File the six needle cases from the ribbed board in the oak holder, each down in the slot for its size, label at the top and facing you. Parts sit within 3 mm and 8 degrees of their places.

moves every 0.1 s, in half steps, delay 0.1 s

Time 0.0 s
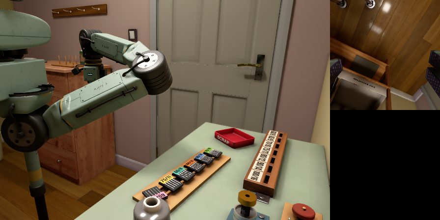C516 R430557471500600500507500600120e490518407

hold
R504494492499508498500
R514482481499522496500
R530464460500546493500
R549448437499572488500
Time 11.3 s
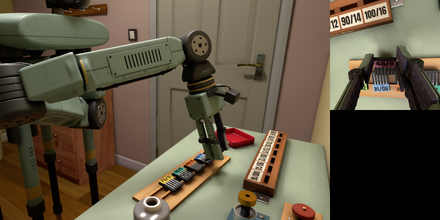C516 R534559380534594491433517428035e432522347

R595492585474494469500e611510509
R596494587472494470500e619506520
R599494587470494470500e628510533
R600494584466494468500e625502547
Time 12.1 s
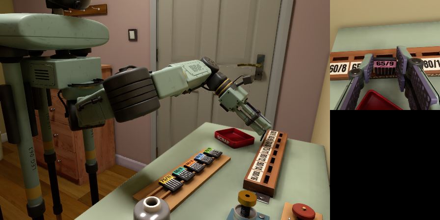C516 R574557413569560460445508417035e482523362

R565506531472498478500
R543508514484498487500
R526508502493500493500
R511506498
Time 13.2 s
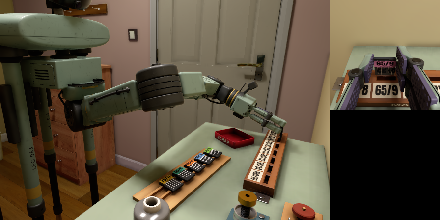C516 R589558421579537451447499415035e496522374

R496508498
R498510497
R499510498
R500510500
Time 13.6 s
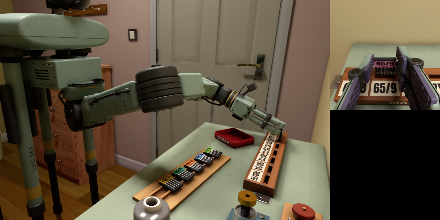C516 R589560420579537451447499415035e495523373

R500510500
R500510500
R500510500
R500512500499500503500
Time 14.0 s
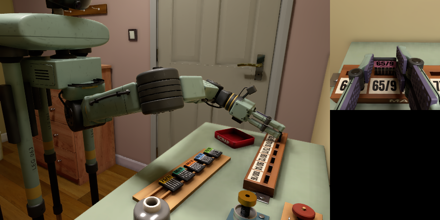C516 R589562420579537451447499415035e496524373

R500512500
R500510500
hold
hold
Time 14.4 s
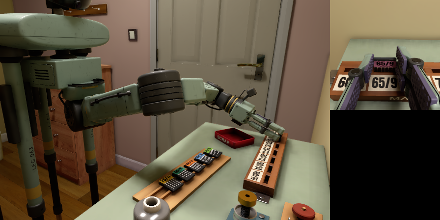C516 R589565420578538450447499415035e496525373

R500502500500500500510
R500502500500500500503
hold
R495496503
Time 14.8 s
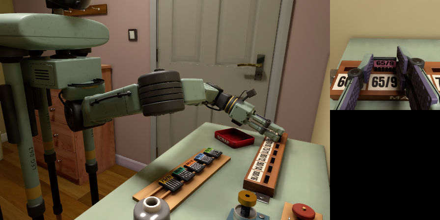C516 R589565420578538450447499415038e496525373

R490494507
R481490511496496505500
R473488514492492513507
R469488514483484531500e488482496
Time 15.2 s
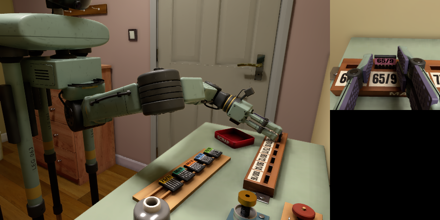C516 R586564422578538451448497415038e496524373

R466490511473476548500e485486493
R462492505465466558500e483500483
R456494496464458564500e476496480
R453494491465454565500e471486479
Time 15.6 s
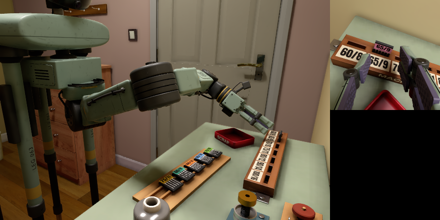C516 R579562424572553455469467411045e493522371

R449494486468450563500e476504475
R446496481471444564500e472512470
R445498477476442560500e466502472
R439496474479436558500e462500473
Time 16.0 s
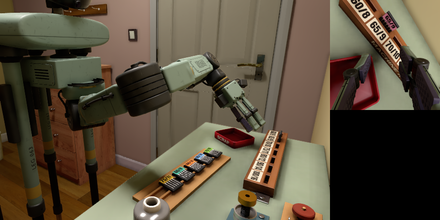C516 R568561421556575464525444421045e487522366

R439498474481434554500e463504472
R437500468483428553500e459502472
R437502466485426549495e457500474
R436504464481422540500e457512469
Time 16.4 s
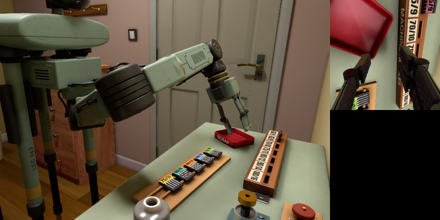C516 R554560415536590476579457456045e478522359

R433506463478412532500
R435508462475406527500e446520467
R438510463473404524500e432500472
R447514469472406519500e441504478
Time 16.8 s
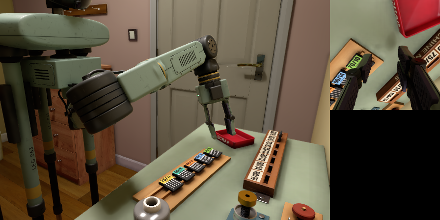C516 R540561407527595481595477520040e467525352

R455516477474412518500e456516479
R473514485481434515500e465502488
R484510491488458511500e470480499
R492504496493480505500
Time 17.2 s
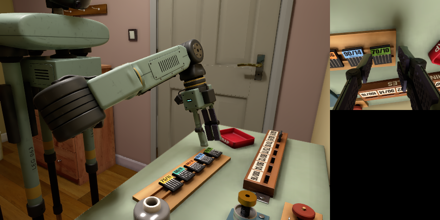C516 R530564402526595481566497575040e456526348

hold
hold
R500506500
R498512501
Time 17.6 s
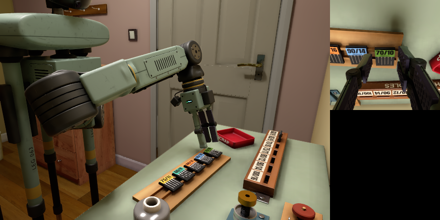C516 R529565402526594481559500581040e453525348

R500518500
R500520500500498500500
R500518500
R499514498
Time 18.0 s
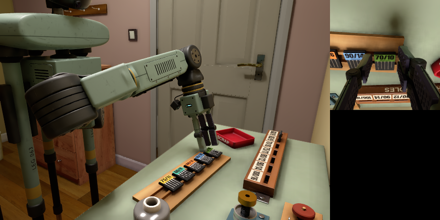C516 R529568402526594481559500581040e453526348

R500508500
R500504500
hold
hold
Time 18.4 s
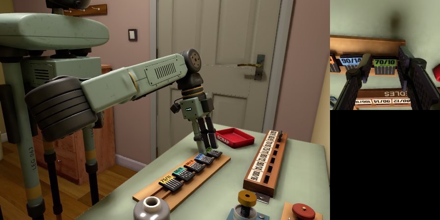C516 R529570402526595481558500581040e453527347

R500500500500500500490
hold
hold
hold
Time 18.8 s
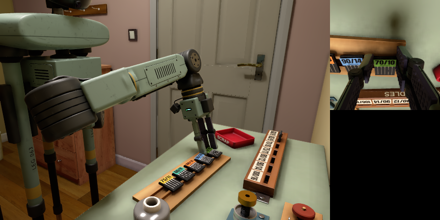C516 R529570402526595481558500581035e453527347

hold
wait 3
R500494500
R500488500502504499500
R504480502505518497500
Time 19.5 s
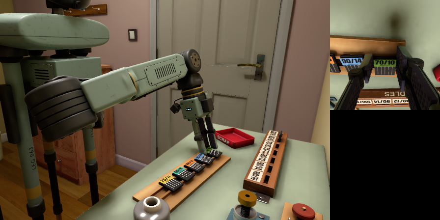C516 R529570402526595481558500581035e453527347

R509476503510538493500
R518476505518562487500
R526478506523582484500
R536480509526594482500
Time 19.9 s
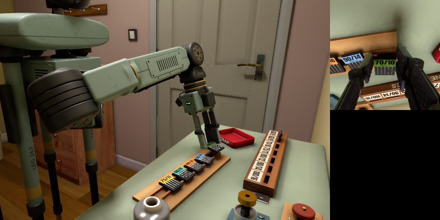C516 R531565402526595481578491562035e454523349

R540482512527594479500e526474521
R545482513527598479500e545498515
R551484514527600479500e549500518
R555488516527598479500e541484525
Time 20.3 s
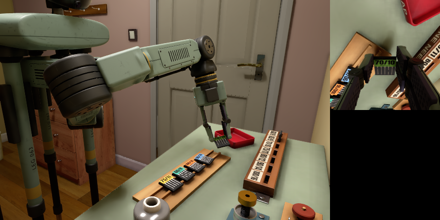C516 R540561405526595481596472492035e461518353

R556488517526596477500e548502520
R553490514524590471500e545510515
R555494513522586465500e531498517
R551492511516578457500e528508512
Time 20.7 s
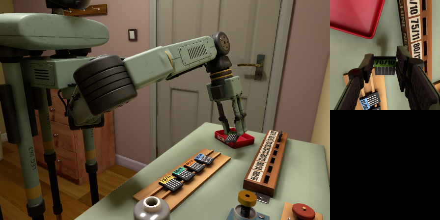C516 R552558408528594480560467427035e471518358

R548494510512572450500e527518508
R546496507513568445500e519510506
R545496505516564443500
R543498506520558440500
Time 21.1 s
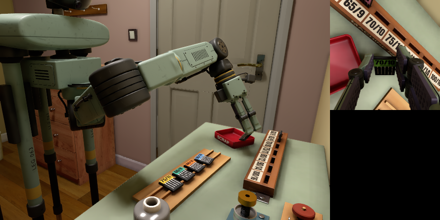C516 R563557410546583470499466406035e477520360

R542500505521552439500
R543502502517540440500
R546504500507528439500
R544506497492512450500
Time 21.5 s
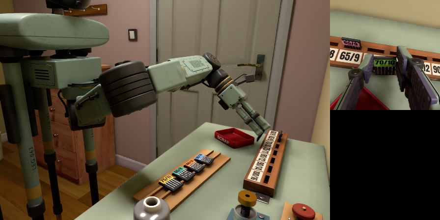C516 R571557411563566459456487411035e481521362

R539508493483504458500
R527506493485500471500
R517504496490498482500
R508502497
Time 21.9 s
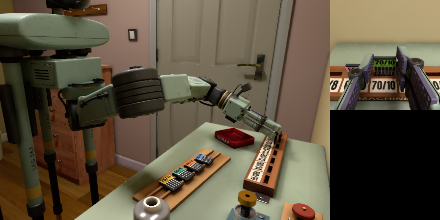C516 R580558410579536450447500415035e485523364

R502502499499500498500
hold
R500500500
hold
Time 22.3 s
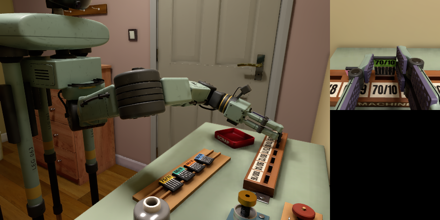C516 R581559409580532450447500415035e486524364

R500504500
R500508500
R500510500
R500510500
R500512500
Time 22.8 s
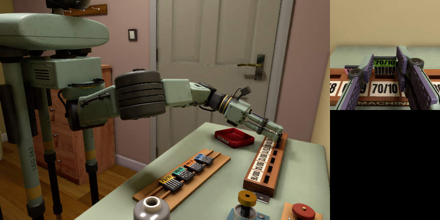C516 R581560409580532450447500415035e486525364

R500512500
R500510500
R500510500
R500510500
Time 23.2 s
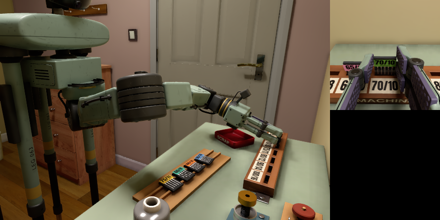C516 R582562409580532450447500415035e486526364

R500510500
R500510500
R500510500
hold
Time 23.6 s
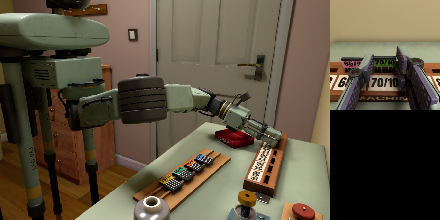C516 R582564409580532450447500415035e487527364

hold
hold
R500500500500500500510
R500500500500500500503
R498498501
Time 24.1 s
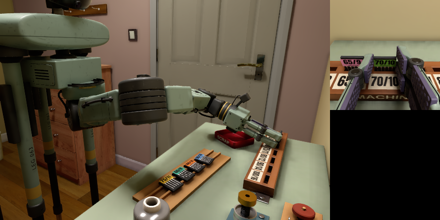C516 R581565409580532450447500415035e487527364

R493496505
R484494509501500502500
R476490511503502505500
R468488510507502517507
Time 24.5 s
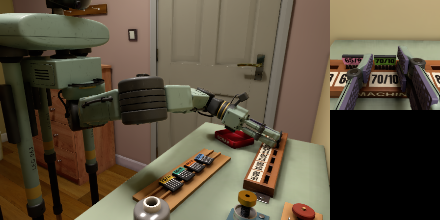C516 R580565410580533450447500415038e487527364

R460490506512500531500
R450490498510494542500
R446492489500484553500
R443494481490472560500
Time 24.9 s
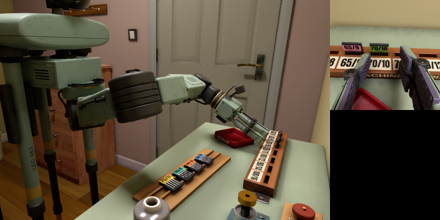C516 R573563412574548453448496415045e482524362

R440496473481460564500
R437496468480452562500
R432496462482446561500
R429496457483442560500e445506473
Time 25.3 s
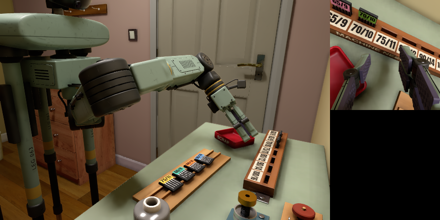C516 R560561407556573462476470408045e471519357

R429498454487438558500e452518473
R425500452489434554500
R417500443488426550500
R412500437484420540500
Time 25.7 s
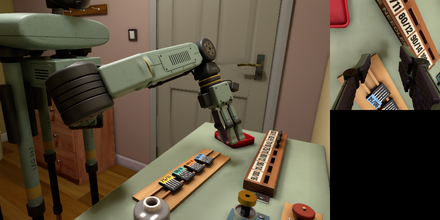C516 R542560397532591474540462417045e459522351

R406500431478412532500e395518475
R404502428475406527495e378514482
R408504430475406524500e371512492
R413508434475404524500e376512503
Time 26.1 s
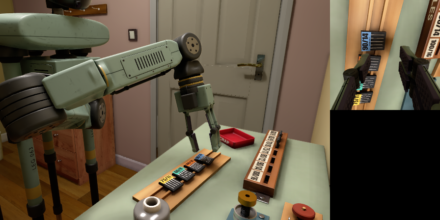C516 R522560383524594478589469466045e437527345

R418510438475402524500e385518509
R430512448475406524500e401514515
R443516457476412521500e419516517
R457514469481426518500e446524510
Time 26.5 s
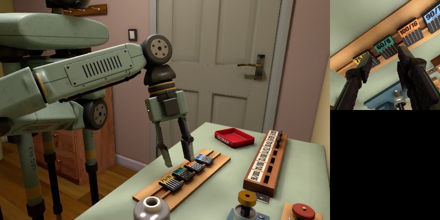C516 R505562370524595478591485538040e411530347

R472510480487448514500
R486506490491470508500
R495502496495488503500
hold
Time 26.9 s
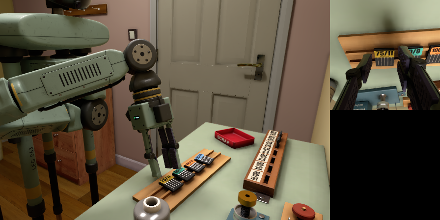C516 R498565365524595478569499573040e403535348

hold
R502506499
R502512499
R500518500
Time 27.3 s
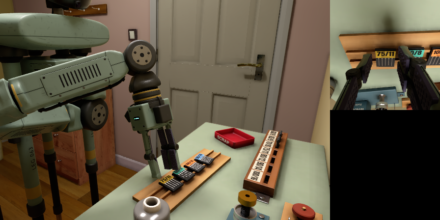C516 R498565365524595478568500573040e403535348

R500522500
R500518500
R500512500
R500508500
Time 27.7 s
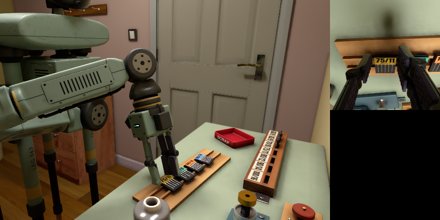C516 R498569365524595478568500573040e403537348

hold
hold
R500500500500500500490
hold
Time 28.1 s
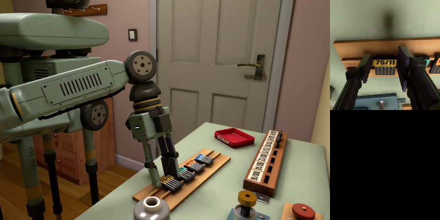C516 R498570365524595478568500573040e403538348

hold
hold
hold
hold
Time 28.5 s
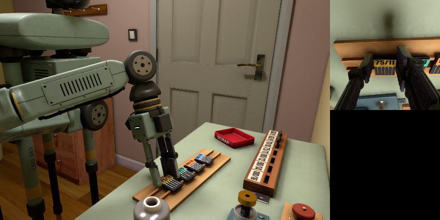C516 R498570365524595478568500573035e403538348

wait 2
R500496500
R501488502502504499500
R507480503505518497500
R515476507509536492500
R527476515514560485500
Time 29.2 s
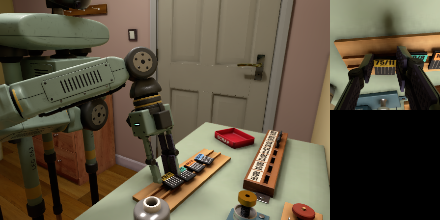C516 R499568365524595478572498569035e403536348

R540478523519578482500
R553480531524590479500
R564482536525594476500
R572484540525596476500e580454503
